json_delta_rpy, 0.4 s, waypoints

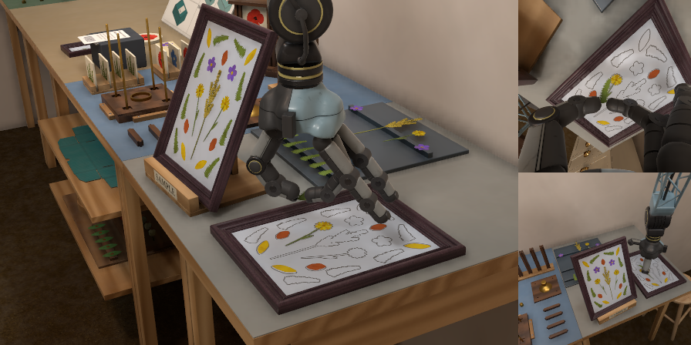R 626 -149 60, 0 0 -100, 77 -64 0, 7, tips 0 -18 157, 30 118 163, 0 13 160, -30 117 163. Camera 252 -1013 560, 30 85 -44, 93 -36 -4

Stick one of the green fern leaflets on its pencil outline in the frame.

{"arm": {"position": {"x": -72.2, "y": 3.1, "z": -21.5}, "rotation": {"roll": -0.1, "pitch": 0.2, "yaw": 0.0}, "grip": 0.04, "thumb": {"thumb_x": 0.0, "thumb_y": 0.6, "thumb_z": -0.2}, "index": {"index_x": 0.0, "index_y": 0.2, "index_z": 0.0}, "middle": {"middle_x": 0.0, "middle_y": -0.3, "middle_z": -0.4}, "ring": {"ring_x": 0.0, "ring_y": 2.2, "ring_z": -2.6}}}
